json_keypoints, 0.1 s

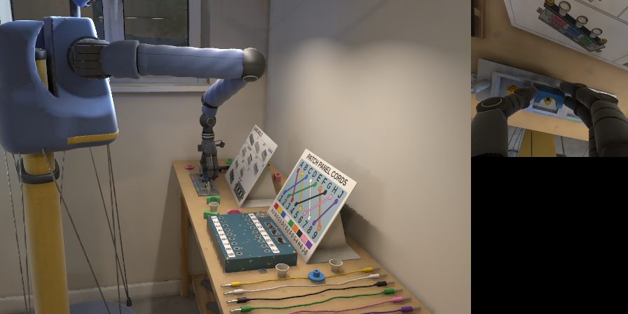R 599 -73 905, 1 -3 -100, -3 -100 3, 44, tips 0 -34 177, 15 27 177, -15 37 178. Base. Camera -225 -1920 1566, 45 85 -27, 89 -46 2
{"arm": {"points": [597.9, -70.3, 1025.2, 599.8, -41.3, 904.4, 597.8, -105.7, 906.1], "thumb": [0.0, -34.4, 176.9], "index": [15.2, 27.4, 176.6], "middle": [-15.2, 37.5, 178.2]}, "base": [0.0, 0.0, 0.000]}

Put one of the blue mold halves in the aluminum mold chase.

{"arm": {"points": [597.9, -70.1, 1024.8, 599.6, -48.9, 904.2, 598.1, -98.2, 905.5], "thumb": [0.0, -29.3, 175.9], "index": [15.2, 28.0, 176.7], "middle": [-15.2, 29.6, 177.2]}}
